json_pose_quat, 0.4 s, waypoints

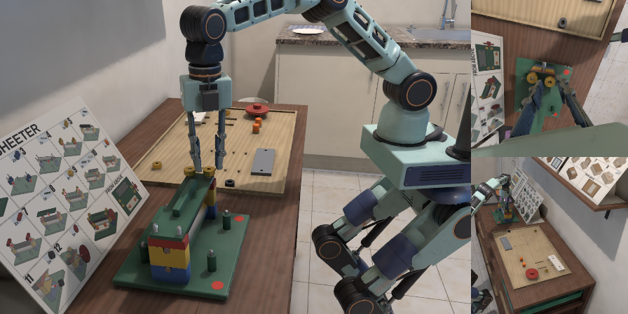R 590 239 163, 0 0 -100, -99 -16 0, 33. Base. Camera 607 1027 548, -9 -90 -44, -99 10 -1
{"arm": {"position": [0.590, 0.239, 0.163], "rotation": [0.002, -0.761, 0.649, 0.000], "gripper": 0.033}, "base": [0.000, 0.000, 0.000]}

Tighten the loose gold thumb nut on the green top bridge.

{"arm": {"position": [0.590, 0.239, 0.161], "rotation": [0.003, -0.973, 0.231, -0.002]}}
